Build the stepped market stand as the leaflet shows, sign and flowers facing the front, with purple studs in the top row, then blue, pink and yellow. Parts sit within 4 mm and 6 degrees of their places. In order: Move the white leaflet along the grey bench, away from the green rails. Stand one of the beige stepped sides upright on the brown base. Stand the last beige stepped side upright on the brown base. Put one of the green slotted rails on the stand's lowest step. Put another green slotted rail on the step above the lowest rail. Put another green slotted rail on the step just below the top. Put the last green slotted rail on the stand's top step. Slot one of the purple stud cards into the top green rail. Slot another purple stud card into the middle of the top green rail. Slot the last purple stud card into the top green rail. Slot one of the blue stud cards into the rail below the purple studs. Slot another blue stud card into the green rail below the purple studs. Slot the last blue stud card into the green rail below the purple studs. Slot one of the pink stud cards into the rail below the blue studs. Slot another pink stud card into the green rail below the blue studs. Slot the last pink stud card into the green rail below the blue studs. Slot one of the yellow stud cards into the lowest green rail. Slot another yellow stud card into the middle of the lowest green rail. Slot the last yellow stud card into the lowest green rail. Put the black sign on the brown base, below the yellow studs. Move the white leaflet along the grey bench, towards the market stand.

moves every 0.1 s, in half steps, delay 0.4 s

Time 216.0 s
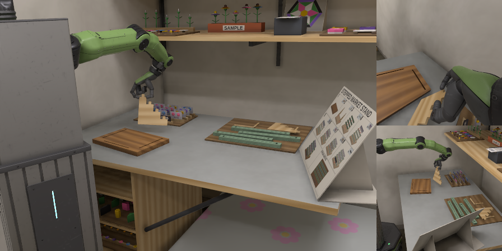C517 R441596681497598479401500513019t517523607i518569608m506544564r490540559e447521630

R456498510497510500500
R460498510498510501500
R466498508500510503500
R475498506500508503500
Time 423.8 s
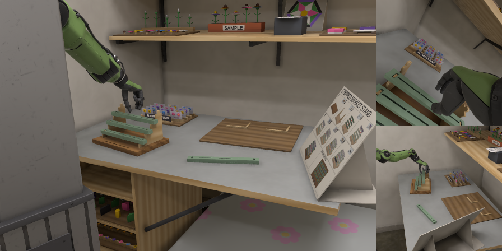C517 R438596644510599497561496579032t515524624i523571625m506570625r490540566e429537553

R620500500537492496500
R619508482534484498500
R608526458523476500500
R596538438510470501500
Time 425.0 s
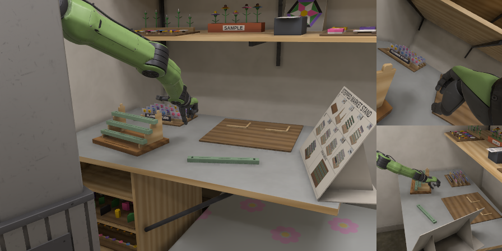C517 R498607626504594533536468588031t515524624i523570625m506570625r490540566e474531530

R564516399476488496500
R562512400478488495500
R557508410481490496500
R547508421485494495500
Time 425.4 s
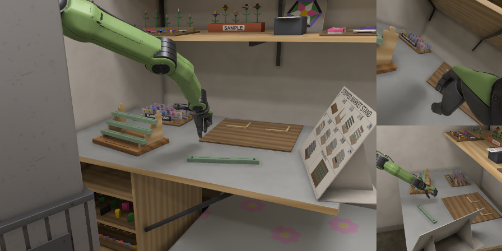C517 R513615604502598517525483595031t515524624i523570625m506570625r490540566e480527523

R532512442490496495500
R516516462495498496500
R505510482
hold
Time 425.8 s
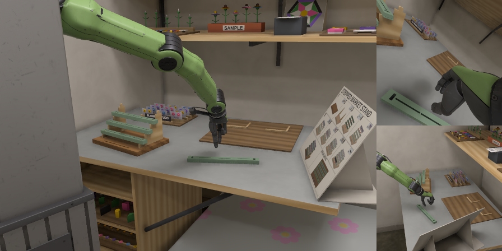C517 R526618583505600502517497599031t515524624i523570625m506570625r490540566e485524517

R500500500
hold
hold
hold
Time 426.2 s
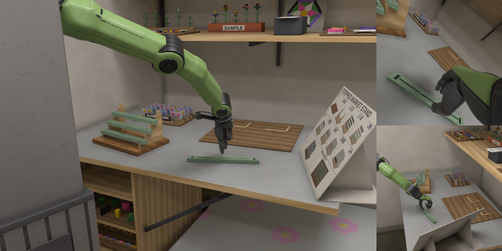C517 R529620576507600499515500599031t515524624i523570625m506570625r490540566e486525513

R498506501
R498512501
R500512500
R500504500
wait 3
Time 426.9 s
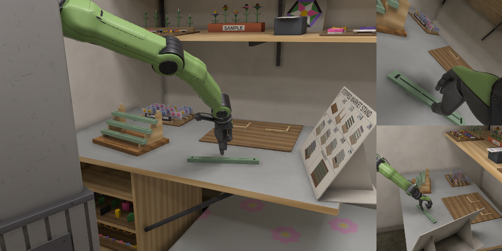C517 R529622576507600499515500599031t515524624i523570625m506570625r490540566e486527513

R500502500499498498500
R497502499
R497502499
hold
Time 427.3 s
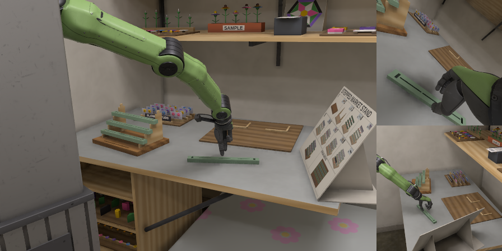C517 R529622576507600499515500599031t515524624i523570625m506570625r490540566e486527513

hold
hold
hold
R500510500e500510500
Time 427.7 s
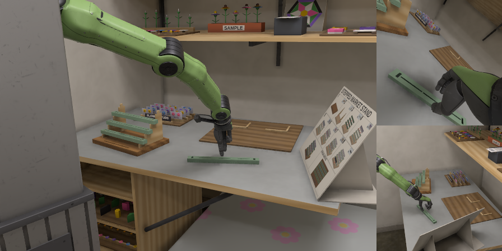C517 R529623576508600499515500599031t515524624i523570625m506570625r490540566e486527513

R500524500e500526500
R501534502e500536500
R501532502e500534500
R500520500e500522500
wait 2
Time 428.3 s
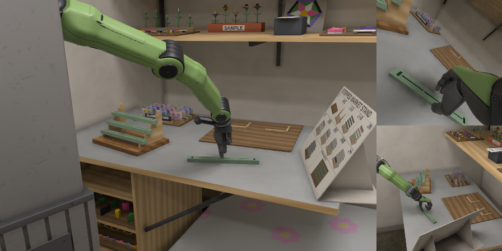C517 R529625576507600499515500599031t515524624i523570625m506570625r490540566e486530513

hold
hold
hold
Rt500505500i500496500m500495500
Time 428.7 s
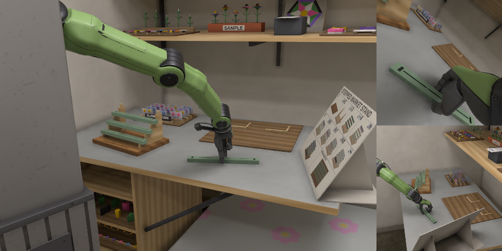C517 R529630576507600499515500599031t515524624i523570625m506570625r490540566e486535513

hold
Rm500495500
Rt500501500i500496500
Rt500499500m500500499
Rt500502499i500501500m500498499
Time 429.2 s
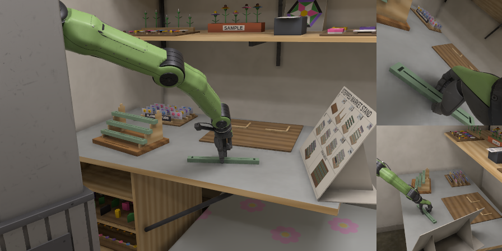C517 R529630576507600499515500599030t515524624i523569625m506569625r490540566e486534513

Rt500508498i500500499m500496498r500501498
Rr500500497
R500500500i500498500
Rr500500497
Rr500500497
hold
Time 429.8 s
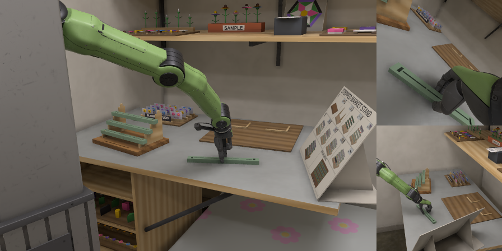C517 R529630576507600499515500599023t515527624i523566625m507565625r490540565e486534513

Rr500500497
Rr500499500
Rr500499500
hold
hold
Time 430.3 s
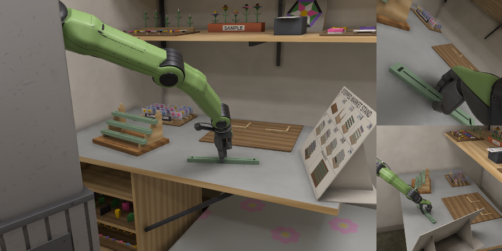C517 R529630576508600499515500599023t515528624i524566625m507565625r490540561e486535513

Rt501506499r500499501
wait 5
R500496500
R500482500e500482500
R498466501e500468500
R497460499e499460498
R498466497e499468498
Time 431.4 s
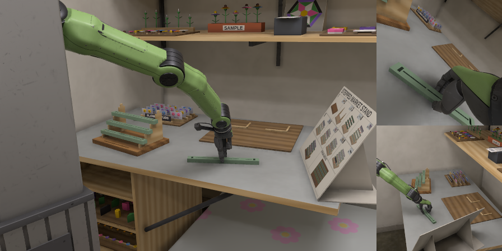C517 R529630576508600499515500599023t515528624i524566625m507565625r490538561e486535513

R499480498
hold
hold
hold
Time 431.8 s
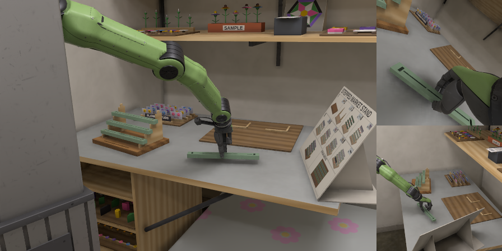C517 R529624576507600499515500599023t516528624i524566626m507565625r490538562e486529513

hold
hold
R500492500e499494498
R500480500e499482498
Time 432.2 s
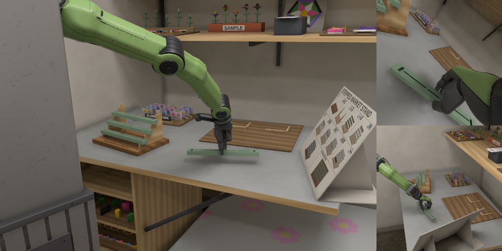C517 R529622576507600499515500599023t516528624i524566626m507565625r490538562e486526513

R499468498e499470498
R499468498e499468498
R499478498e500480500
hold
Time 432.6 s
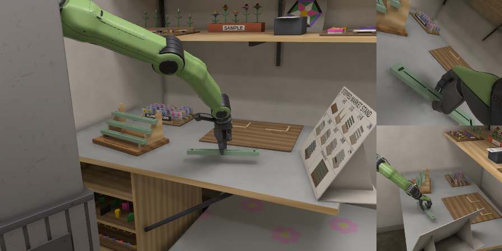C517 R529621576507600499515500599023t516528624i524566626m507565625r490538562e486526513

R500500500
hold
hold
hold
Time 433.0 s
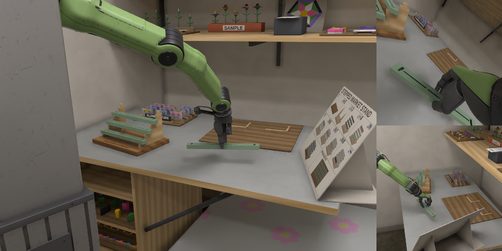C517 R529615576508600499515500599023t516528624i524566626m507565625r490538562e486520513

R494504520507504496500
R486510546515508493500
R477512569518512491500
R468510584520514487500
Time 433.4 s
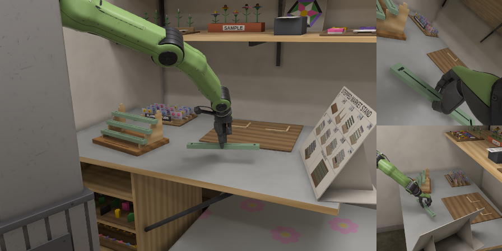C517 R529616576507600499515500599023t516528624i524566626m507565625r490538562e486520513

R459500597519514486500
R450492605519516486500
R445482608517518489500
R443472604515518490500
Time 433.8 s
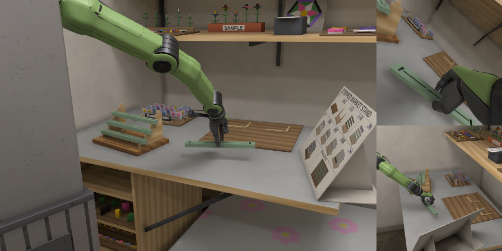C517 R526618587513599509521489597023t516528624i524566626m507565625r490538562e482525516

R441462601512520493500
R436456597510520496500
R431450593506520499500
R427444586503520501500
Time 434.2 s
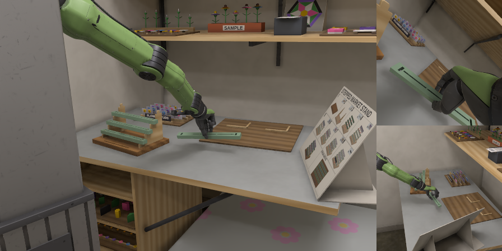C517 R515615610524595519531474591023t516528624i524566626m507565625r490538562e472532525

R420440576499520506500
R414440566496518509500
R407442556493516511500
R400446548490512514500
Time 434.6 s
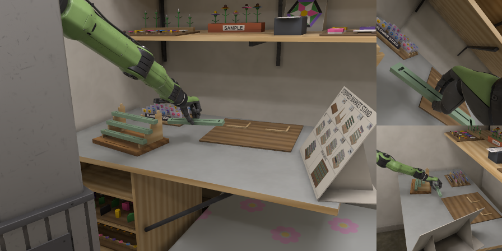C517 R501606631529593520544468584023t516528624i524566626m507565625r490538562e460533537

R394452538488508515500
R389458530487506517500
R386466522486502518500
R390472517486496518500
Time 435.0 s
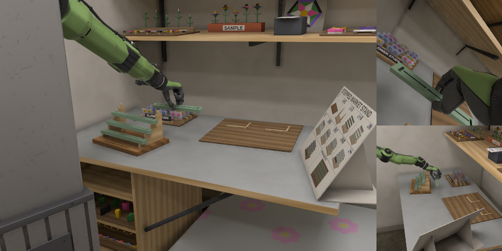C517 R482593645525596513557475578023t516528624i524566626m507565625r490538562e447529548

R405486510488494515500
R427496503491494513500
R455506500494496509500e471486511
R476510499
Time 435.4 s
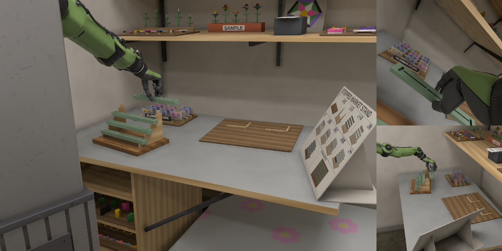C517 R457585650512599502562491578023t516528624i524566626m507565625r490538562e435524556

R490508499499498503500
R497500502
hold
hold
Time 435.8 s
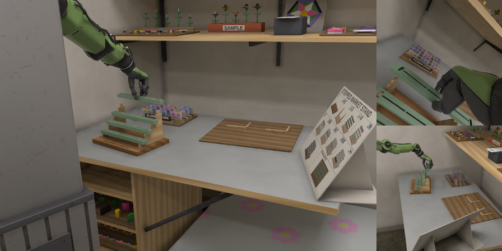C517 R443585651505600496560501580023t516528624i524566626m507565625r490538562e426519560

R500508496
R500516496
R500512496
hold
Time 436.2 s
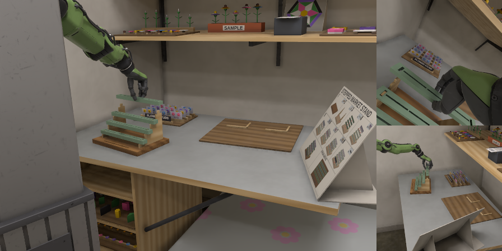C517 R442586651504600496559501581023t516528624i524566626m507565625r490538562e425520561

hold
hold
R500508500e502512499
R500522500e502526499
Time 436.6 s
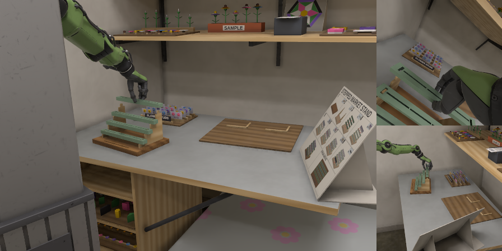C517 R442588650504600496559501581023t516528624i524566626m507565625r490538562e425520560

R500530500e500532500
R500522500e500524500
R500508500e500510500
hold
hold
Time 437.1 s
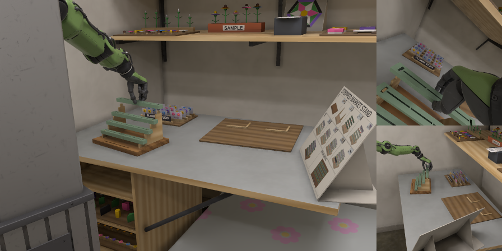C517 R442590650504600496559501581023t516528624i524566626m507565625r490538562e425523560

hold
hold
R500502500
R499508498e500510500
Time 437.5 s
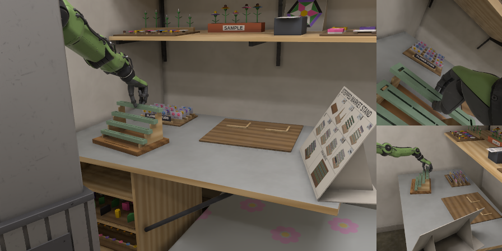C517 R442593650504600496559501581023t516528624i524566626m507565625r490538562e425526560

R497514499e502520499
R500516500e502520499
hold
hold
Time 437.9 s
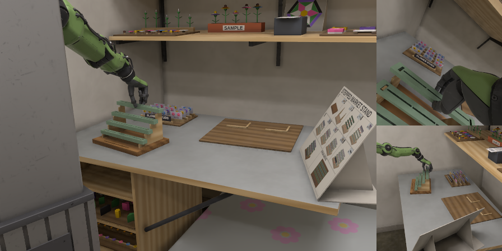C517 R442594650504600496559501581023t516528624i524566626m507565625r490538562e425526560

hold
hold
Rt500504499m500498499
Rt500501500i500499500m500499500
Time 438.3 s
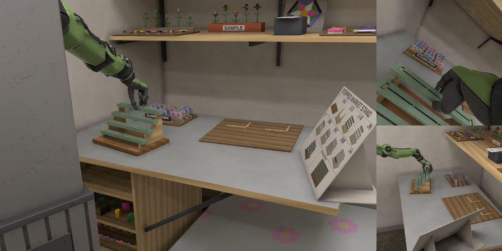C517 R442596650504600496559501581023t516528624i524566625m507565625r490538562e425529560

Rt500499500i500501500m500501500
Rt500497500i500503500m500503500
Rt500496500i500504500m500504500
Rt500497500
Ri500502500m500502500r500501502
Rm500501500r500501503
Rm500501500r500501503
Rr500501503
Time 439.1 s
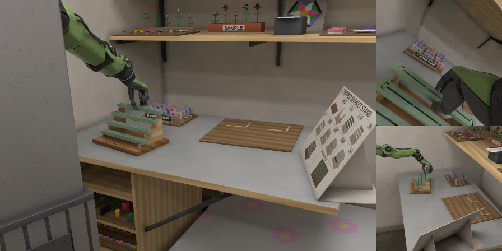C517 R442596650504600496559501581028t516525624i524568626m507567625r490538562e425529560

hold
hold
R500496500t499500500
R500484500e500486500
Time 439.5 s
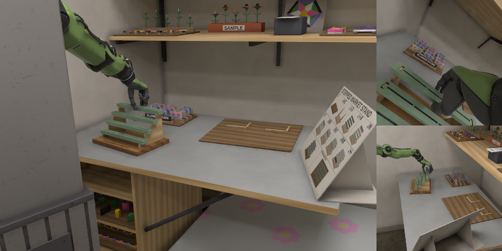C517 R442596650504600496559501581032t516523624i524570626m507570625r490539564e425529560

R499470498e502472499
R499462498e501464497
R498470497e500470500
R499484498e500484500
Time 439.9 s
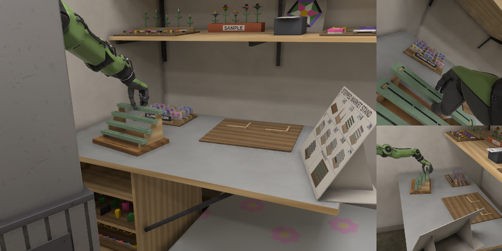C517 R442596651504600496559501581032t515523624i524570626m507570625r490540566e425529560

hold
hold
hold
hold
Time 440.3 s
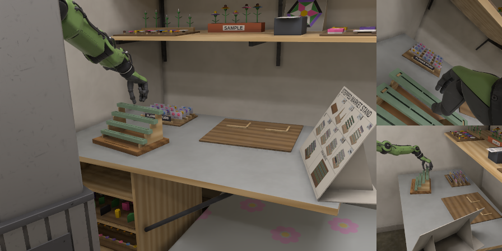C517 R442589650504600496559501581032t515523624i524570626m507570625r490540566e425522560

Rt505504500i497496500m497496500r500495498
Rt505511501i498495501m497492500
R500500500t504511501i499495501m498489496r500496499
Rt502511500i500495500m500489495r500497501
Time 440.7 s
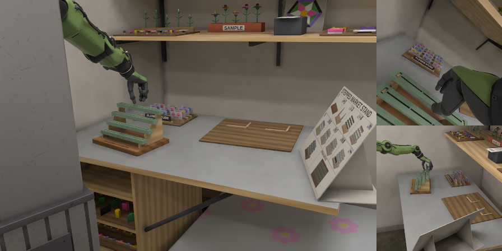C517 R442589650504600496559501581032t515523624i524570626m507570625r490540566e425521560

Ri500493500m501489495r500498502
Ri499493499m501490494r501498502
Rt500501500i499494499m500490494
Rm500491493
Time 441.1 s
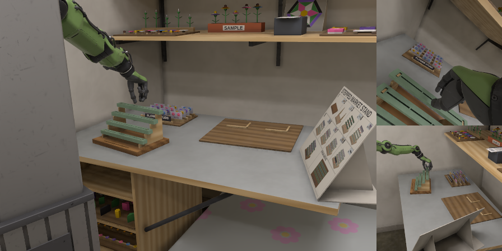C517 R442589650504600496559501581016t519533625i522565627m504561623r490535565e425521560

Rm500491493
Rm500492493
Rm500492492
Rm500492492
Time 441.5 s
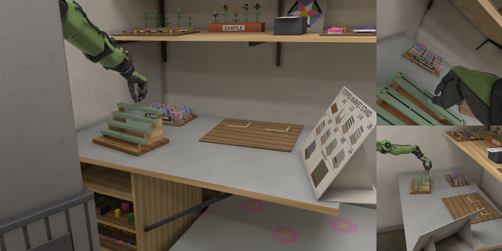C517 R442589650504600496559501581001t520537625i521558626m505548615r491533567e425521560

R500496500m501493492
R496484500501500497500m501494492
R489472502500500496500m500496493
R472480496501494494500m500497494
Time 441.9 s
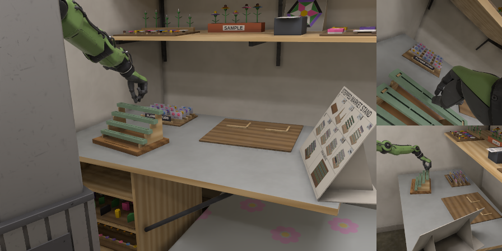C517 R442589650504600496559501581000t520537625i521557625m505538606r491533567e425521560

R451494490505488492500m500498495
R430508475506486494500m500499496
R426510464507484496500m500500496
R436508462505486497500m500500496
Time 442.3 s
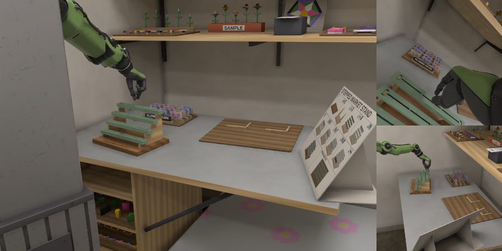C517 R440585651506600496559500581000t520537625i521557625m505531598r491533567e426523559

R454504468502490499500m500500496
R469502477500494500500m500500496
R479502485500496500500m500500496
R489500493m500500496
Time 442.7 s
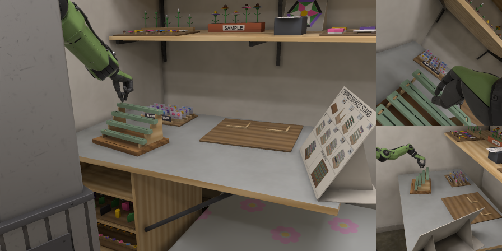C517 R426586645511599502549493587000t520537625i521557625m505530593r491533567e429535552

Rm500501496
Rm500501497
Rm500501497
Rm500501497
